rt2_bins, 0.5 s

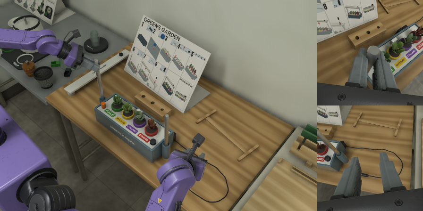R 453 -425 309, 73 30 -62, 37 -93 0, 32. L 518 155 268, 60 -52 -60, -65 -76 1, 15. Base. Camera -16 -757 1133, 47 49 -73, 72 -70 0

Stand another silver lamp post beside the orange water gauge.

0 128 128 128 128 128 128 168 128 128 95 128 128 128 255 128 128 128
